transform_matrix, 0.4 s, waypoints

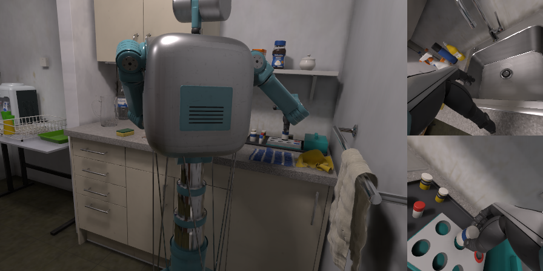R 348 -660 387, 0 0 -100, 80 -61 0, 31, tips 15 22 124, 22 68 125, 4 69 126. L 408 -39 436, 0 0 -100, -100 0 0, 96, tips 15 12 123, 21 -106 124, 4 -106 125. Base. Camera -947 229 706, 93 -27 -25, -26 -96 5
right matrix: 0.606 0.796 0.000 0.348 0.796 -0.606 0.002 -0.660 0.002 -0.001 -1.000 0.387; gripper: 0.031; thumb: 0.015 0.022 0.124; index: 0.022 0.068 0.125; middle: 0.004 0.069 0.126
left matrix: 0.000 -1.000 0.000 0.408 -1.000 0.000 -0.001 -0.039 0.001 0.000 -1.000 0.436; gripper: 0.096; thumb: 0.015 0.012 0.123; index: 0.021 -0.106 0.124; middle: 0.004 -0.106 0.125
base: 0.000 0.000 0.000

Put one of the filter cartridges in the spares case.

right matrix: 0.605 0.796 -0.003 0.343 0.796 -0.605 0.004 -0.659 0.001 -0.005 -1.000 0.382; gripper: 0.016; thumb: 0.015 0.033 0.123; index: 0.021 0.062 0.124; middle: 0.004 0.064 0.125
left matrix: 0.000 -1.000 0.000 0.408 -1.000 0.000 0.000 -0.039 0.000 0.000 -1.000 0.436
